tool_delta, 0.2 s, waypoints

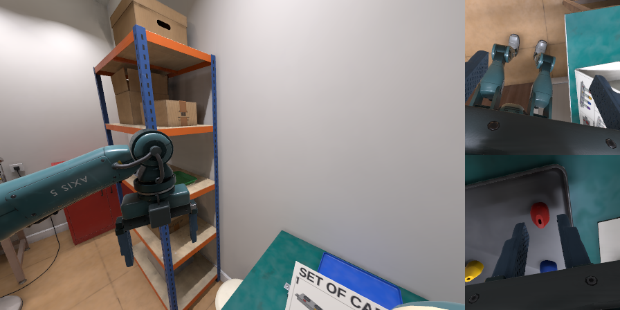R 592 582 139, -1 100 1, -63 0 -78, 32. L -142 260 267, 0 100 0, 88 0 47, 110. Base. Camera 632, 0 24 97, 100 0 0

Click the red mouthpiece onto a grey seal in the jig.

R501498513500500501500 L500500500 B500500500
